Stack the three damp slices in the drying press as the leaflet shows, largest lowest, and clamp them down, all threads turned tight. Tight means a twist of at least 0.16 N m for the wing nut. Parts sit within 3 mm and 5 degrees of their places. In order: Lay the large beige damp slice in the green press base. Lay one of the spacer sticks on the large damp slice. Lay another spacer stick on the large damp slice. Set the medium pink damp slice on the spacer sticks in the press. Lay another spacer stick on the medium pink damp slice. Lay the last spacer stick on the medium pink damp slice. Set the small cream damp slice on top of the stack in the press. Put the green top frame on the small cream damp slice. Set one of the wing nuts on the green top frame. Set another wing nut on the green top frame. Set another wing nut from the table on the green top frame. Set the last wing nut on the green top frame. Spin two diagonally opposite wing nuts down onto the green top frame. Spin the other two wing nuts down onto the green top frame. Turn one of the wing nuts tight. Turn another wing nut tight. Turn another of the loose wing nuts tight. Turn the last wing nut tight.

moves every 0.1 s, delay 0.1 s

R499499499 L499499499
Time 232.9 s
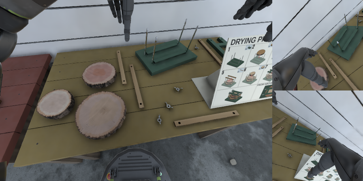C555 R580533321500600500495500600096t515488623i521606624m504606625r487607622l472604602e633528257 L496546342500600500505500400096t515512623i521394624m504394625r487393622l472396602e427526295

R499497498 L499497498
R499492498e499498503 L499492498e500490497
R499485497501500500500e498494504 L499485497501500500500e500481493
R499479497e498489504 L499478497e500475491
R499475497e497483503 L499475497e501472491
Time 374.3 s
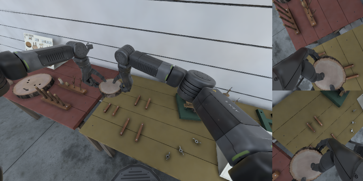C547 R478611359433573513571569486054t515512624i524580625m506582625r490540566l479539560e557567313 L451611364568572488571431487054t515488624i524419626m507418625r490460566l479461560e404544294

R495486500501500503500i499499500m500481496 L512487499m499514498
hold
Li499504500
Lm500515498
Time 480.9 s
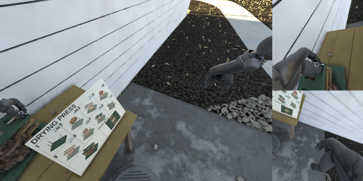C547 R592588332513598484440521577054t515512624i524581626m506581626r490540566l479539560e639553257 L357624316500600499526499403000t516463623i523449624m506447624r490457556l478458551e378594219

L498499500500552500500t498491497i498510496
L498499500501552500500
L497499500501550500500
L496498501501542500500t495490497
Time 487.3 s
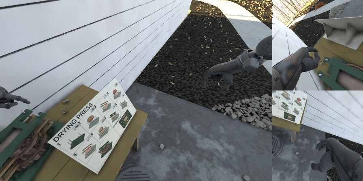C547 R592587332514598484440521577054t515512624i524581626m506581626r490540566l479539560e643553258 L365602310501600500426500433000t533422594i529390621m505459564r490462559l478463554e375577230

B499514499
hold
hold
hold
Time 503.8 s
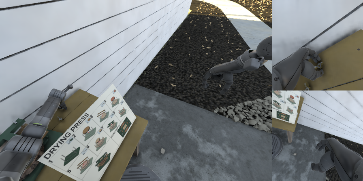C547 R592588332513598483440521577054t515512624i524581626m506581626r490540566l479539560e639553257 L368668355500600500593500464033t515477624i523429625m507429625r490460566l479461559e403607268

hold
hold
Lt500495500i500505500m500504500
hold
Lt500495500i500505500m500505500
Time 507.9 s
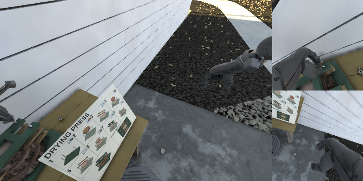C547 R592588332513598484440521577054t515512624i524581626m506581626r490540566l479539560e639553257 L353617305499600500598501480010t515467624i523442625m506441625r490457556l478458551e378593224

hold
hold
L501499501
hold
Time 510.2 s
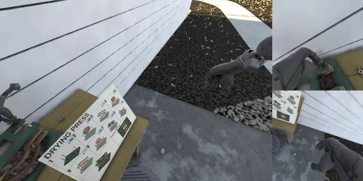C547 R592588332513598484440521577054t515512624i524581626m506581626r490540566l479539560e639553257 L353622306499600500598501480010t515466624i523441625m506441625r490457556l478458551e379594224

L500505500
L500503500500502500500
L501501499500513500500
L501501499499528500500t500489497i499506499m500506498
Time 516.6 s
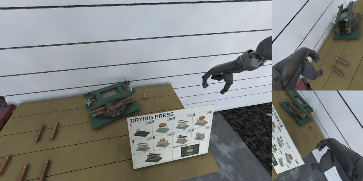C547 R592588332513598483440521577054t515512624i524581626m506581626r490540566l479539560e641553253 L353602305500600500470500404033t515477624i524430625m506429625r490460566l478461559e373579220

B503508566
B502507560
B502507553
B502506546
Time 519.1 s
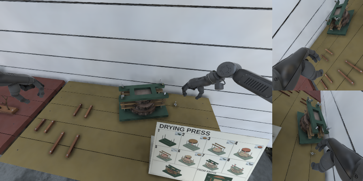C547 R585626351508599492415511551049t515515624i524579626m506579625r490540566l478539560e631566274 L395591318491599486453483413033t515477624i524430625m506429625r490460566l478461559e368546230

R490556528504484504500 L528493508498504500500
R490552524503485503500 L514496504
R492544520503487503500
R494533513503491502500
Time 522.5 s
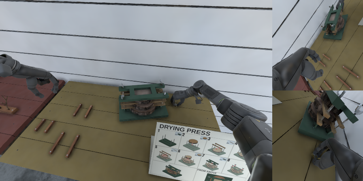C547 R578668367499600500403499523012t514527625i524555626m506555626r490540566l478539560e601590294 L408588322489598483448479417033t515477624i524430625m506429625r490460566l478461559e371533239

Rt502514497i499492498m500497498r500500497l501500497
Rm500496498
R501498499i498493498m500495498r500500497l501500497
R502492498500499500500r500500497l501500497
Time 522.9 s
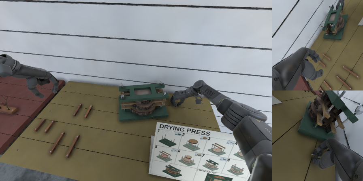C547 R578668367499600500403499523009t514530624i525553626m506555625r490540564l479539557e601590294 L408588322489598483448479417033t515477624i524430625m506429625r490460566l478461559e371533239

R504484496500498500500t502512497i498492497r500500497
R510472492500493500500r500500497l500500498
R517464485500487500500r500500497l500500498e524479492
R526457478500480500500t503513496m499494497l500500498
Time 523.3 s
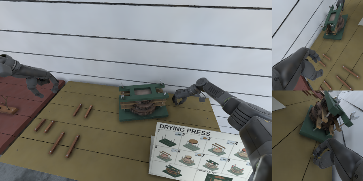C547 R581661365500600500401500517009t514530624i525552626m507555625r490540560l479539554e605588293 L408588322489598483448479417033t515477624i524430625m506429625r490460566l478461559e371533239

R533456472500475500500t504514496r500501498l500501498
R538454468500472500500t504516495i497492497r500501498
R539455467500471500500m500493497l500501499
R539455466499470500500r499501499l500501499
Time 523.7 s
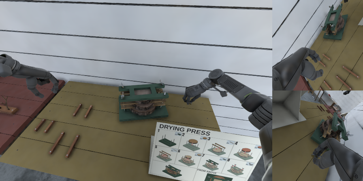C547 R594644354500600501401500483008t514531624i525553626m506555625r491540558l479540552e616578289 L408588322489598483448479417033t515477624i524430625m506429625r490460566l478461559e371533239

R539456466499469501500
R539456466499469500500
R539456467499470500500i497490496m499493496r500502499l500501499e515475487
R536459469499473500500
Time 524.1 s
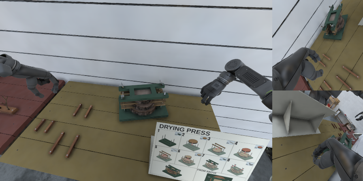C547 R609627341500600501417500444008t515531624i525553626m507555625r490541557l478541551e623570284 L408588322489598483448479417033t515477624i524430625m506429625r490460566l478461559e371533239

R532464473499476500500
R524473479500481500500e509482492
R516481486500487500500e506481495
R507490493499493500500e502487498
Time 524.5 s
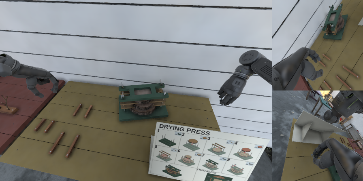C547 R621614332499600501437500422008t515531624i525552626m506555625r490543556l478542551e628562279 L408588322489598483448479417033t515477624i524430625m506429625r490460566l478461559e371533239

Re500493500
hold
hold
Rt504515495
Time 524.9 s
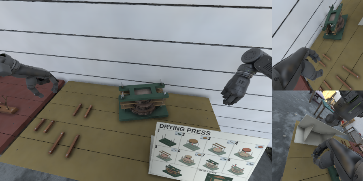C547 R622612331499600500440500420008t515530624i525552626m506555625r490543556l478542551e629557278 L408587322489598483448479417033t515477624i524430625m506429625r490460566l478461559e371533239

R500499499 B500503502
B502513509
B504526520
B505539529
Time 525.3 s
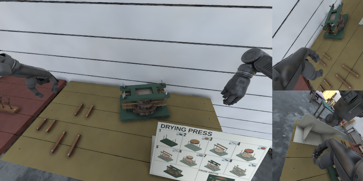C547 R621613331499600500440499420008t515530624i525552626m506554625r490543556l478542551e628557278 L407586322488598483448479417033t515477624i524430625m506429625r490460566l478461559e370533240

B506549537
B507555541
B507557542
B507556541
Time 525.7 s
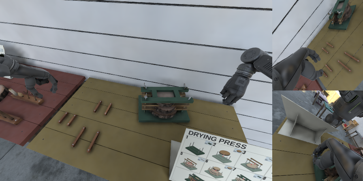C547 R621612331500600500440500420008t515530624i525552626m506554625r490543556l478542551e633557276 L407588322489598482448480417033t515477624i524430625m506429625r490460566l478461559e374534240

B506549537
B505539530
Rt504516496i496490496m500495498 B504528522
B502515511
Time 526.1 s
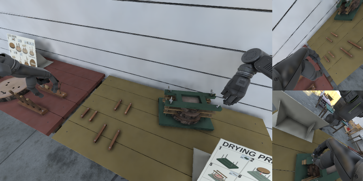C547 R623611331500600500440500420008t515530624i525552626m506554625r490543556l478542551e633557277 L408588321490598483448480417033t515477624i524430625m506429625r490460566l478461559e374533239

hold
hold
hold
hold
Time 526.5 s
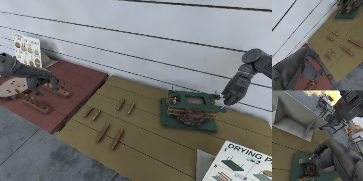C547 R623612331499600500440499420008t515530624i525553626m507555625r490543556l478542551e628557279 L408587322489598483448479417033t515477624i524430625m506429625r490460566l478461559e371533239

hold
hold
hold
hold
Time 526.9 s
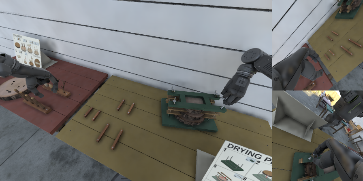C547 R622612331500600500440500420008t515530624i525553626m507555625r490543556l478542551e629557279 L408587322489598483448479417033t515477624i524430625m506429625r490460566l478461559e371533239

hold
R501502499
R501505499
R501507499
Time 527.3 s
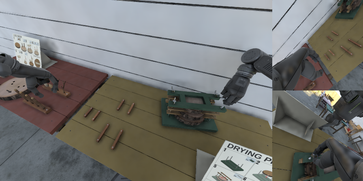C547 R622613331499600500440500420008t515530624i525553626m507555625r490543556l478542551e628557279 L408587322489598483448479417033t515477624i524430625m506429625r490460566l478461559e371533239

R501508499
R501508499
R501507499
R501504499
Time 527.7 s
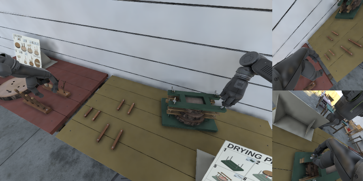C547 R623616331499600500440500420008t515530624i525553626m507555625r490543556l478542551e628559279 L408587322489598483448479417033t515477624i524430625m506429625r490460566l478461559e371533239

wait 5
R499499499
hold
hold
hold
R499501499
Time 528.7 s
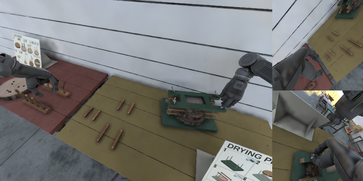C547 R623617331499600500440500420008t515530624i525553626m507555625r490543556l478542551e628559279 L408587322489598483448479417033t515477624i524430625m506429625r490460566l478461559e371533239

R498503499
R498504499
R499504500
R500504500
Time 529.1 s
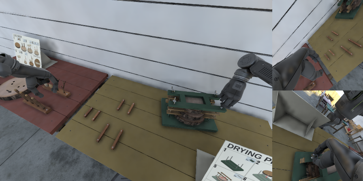C547 R622618331499600500440500420008t515530624i525553626m507555625r490543556l478542551e628560279 L408587322489598483448479417033t515477624i524430625m506429625r490460566l478461559e371533239

R500504499
R500503499
R500503499
hold
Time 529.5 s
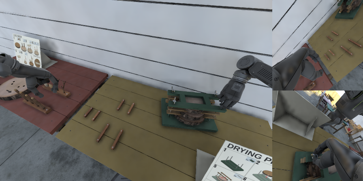C547 R622620331499600500440500420008t515530624i525553626m507555625r490543556l478542551e628560279 L408587322489598483448479417033t515477624i524430625m506429625r490460566l478461559e371533239

hold
hold
R499501499
R499503499
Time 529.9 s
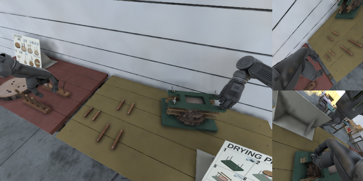C547 R622621331499600500440500420008t515530624i525553626m507555625r490543556l478542551e628561279 L408587322489598483448479417033t515477624i524430625m506429625r490460566l478461559e371533239

R500504500
R500504500500503500500
R499502500500514500500
R499501500500528500500
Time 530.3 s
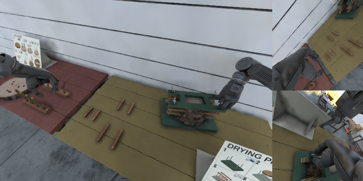C547 R622622331500600500438500422008t515530624i525553626m507555625r490543556l478542551e628561279 L408587322489598483448479417033t515477624i524430625m506429625r490460566l478461559e371533239

R499501500500541500500
R499501500500548500500e518496468
R499500500500551500500
R499500501500552500500t505516495i497491497
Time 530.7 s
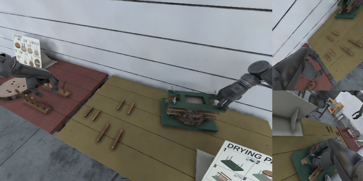C547 R622623331500600500406500466008t515530624i525552626m507555625r490543556l478542551e633561272 L408587322489598483448479417033t515477624i524430625m506429625r490460566l478461559e371533239

R500500501501553500500
R500500501501553500500
R500501500501553500500
R500500500500549501500
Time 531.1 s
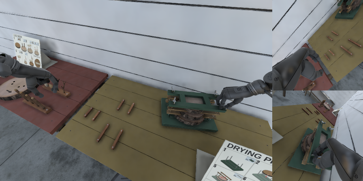C547 R622622332501600500407501536008t515530624i524553626m507555625r490543556l478542551e640558255 L408587322489598483448480417033t515477624i524430625m506429625r490460566l478461559e371533239

R500500500500533501500
hold
hold
hold
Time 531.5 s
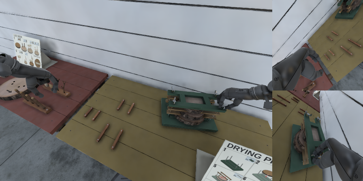C547 R622622332500600500426500568008t515530624i524553626m507555625r490543556l478542551e642555244 L408587322489598483448479417033t515477624i524430625m506429625r490460566l478461559e371533239

Rt503512496i498493497m499496498
R499499500t501504499i499498499m500499499
Rt500499500i500501500m500501500
R500498500i500502500m500501500
R500497500t501498500i500502500m500502500
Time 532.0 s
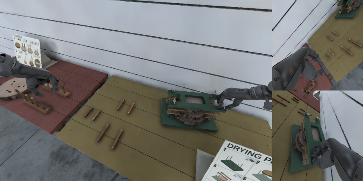C547 R622622332500600500426500568010t515529624i524553626m506556625r490543556l478542551e642555244 L408587322489598483448479417033t515477624i524430625m506429625r490460566l478461559e371533239

R500495500t501498500i500502500m500503500
R499490500t500495500i499506500m500508500r500499501l500499501
R499485499t500491500i500517500m500512500r500497503
R500479499i499515499m500511500r500498506l501498505
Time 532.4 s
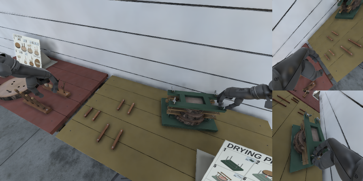C547 R622621332500600500426500568015t516527624i525556626m506558625r490543556l478542551e642555243 L408587322489598483448479417033t515477624i524430625m506429625r490460566l478461559e371533239

R500476500t500497500r500500505l501499503
R500482500t500502500i500503499r500500504l501499506
Rl500499504
Rr500500502l500499504
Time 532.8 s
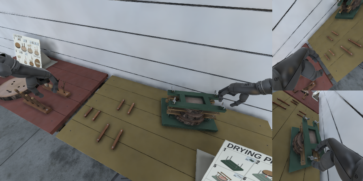C547 R622613332500600500427500568035t515520624i524571625m506570625r490541562l479540555e642554242 L408587322489598483448479417033t515477624i524430625m506429625r490460566l478461559e371533239

Ri500499500r500500502l500500502
Rr500500502
Rr500500502
hold
R499500501
hold
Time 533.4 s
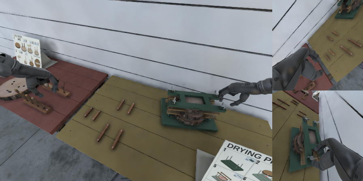C547 R622613332500600500426500568033t515522624i524570625m506571625r490540566l478539559e642554242 L408587322489598483448479417033t515477624i524430625m506429625r490460566l478461559e371533239

hold
hold
R499499500 Lt504499501i500495501
Lt528485498i501477500m500487503r500501505l500500501
Lt548465485i502449490m500461502r498491535l500500516
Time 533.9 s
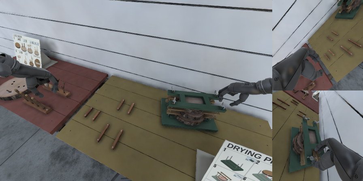C547 R622613332500600500426500568033t515522624i524570625m506571625r490540566l478539559e642554242 L408587322489598483448479417033t516477624i524429625m506429625r490460566l478461559e371533239

Lt547446468i502441477m499441493r493449554l493478540
Lt520439457i501456477m498439479r493405532l483435536
Lt492450462m498457476r495411501l482423512
Lt489473478i500491491r498444477l487440487
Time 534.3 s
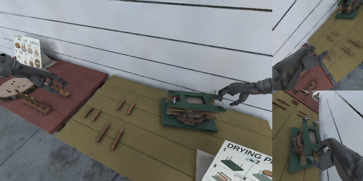C547 R622613332500600500426500568033t515522624i524570625m506571625r490540566l478539559e642554242 L408587322489598483448479417042t572425596i526368608m506370620r484413622l473439600e371533239

Lt495492494i500497497m500494494l496475485
Lt498504506i501506505m500523515r500503502l499494495
Lt492512515i502518515m500581517r503553521l502522513
Lt481517517i502524517m501606478r507597497l512565510
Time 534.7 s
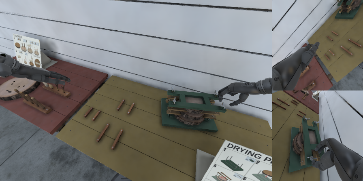C547 R622613332500600500426500568033t515522624i524570625m506571625r490540566l478539559e642554242 L408587322489598483448479417028t562401577i527361602m505354609r482359601l460380588e371533239

Lt473517512i502518512m501580442r507590455l518580477
Lt477510507r507550441l513556453
Lt486506500r502510463l507518459
Li500506503m500500493l503501484
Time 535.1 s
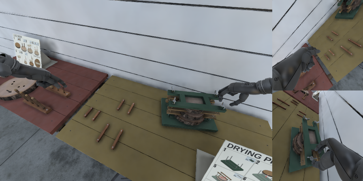C547 R622613332500600500426500568033t515522624i524570625m506571625r490540566l478539559e642554242 L408587322489598483448479417000t540414599i529384619m505460571r491463573l476463574e371533239

Lt502506497r500499494l501499495
Rt504502500i500505501m500501500 Lt501502499m500500499l501500497
Rt528516497i502524500m500513503r500499505l500500501 Lt500502500
Rt548536485i502546492m500541502r498509534l500500516 Lt500502500
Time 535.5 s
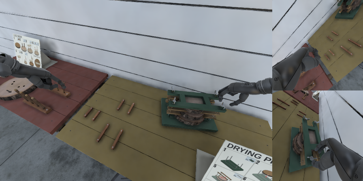C547 R622613332500600500426500568033t516523625i524571625m506571625r490540566l478539559e642554242 L408587322489598483448479417000t533420595i529390621m505460564r490463560l478463556e371533239

Rt547554468i502556480m499560492r494551554l493522540
Rt520561457i501547474m498561479r493595532l481565536 Lt500501500
Rt495549462r495589502l479577512
Rt486528479l487558488
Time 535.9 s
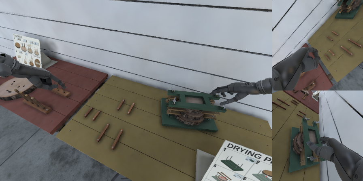C547 R622613332500600500426500568041t572575596i526631609m506631620r484587622l472561601e642554242 L408587322489598483448479417000t533422594i529390622m505460564r490463559l478463555e371533239

Rt494508494i500502498m500502498l497523487
Rt496497506i501493507m500474515r500494504l500504496
Rt492489514i502485513m500420511r503447516l503477513
Rt482483516i502474519m501398471r506406490l513435507
